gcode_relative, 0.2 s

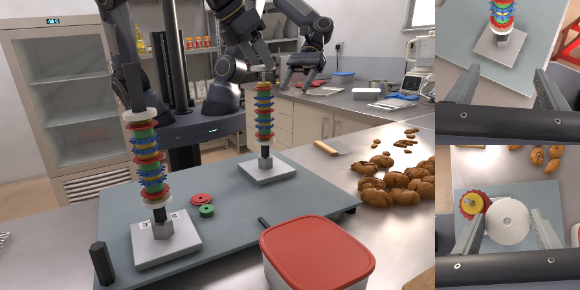R 526 77 1158, 1 53 -85, 100 -1 0, 57. L 395 270 1059, 24 -67 -71, -94 -34 0, 67. Base. Camera 1092 -259 1213, -88 32 -36, 37 92 -8

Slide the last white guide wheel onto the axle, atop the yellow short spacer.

T1 G91 G1 X-26.4 Y17.9 Z3.4 A0.3 B0.1 C6.5 S43.6
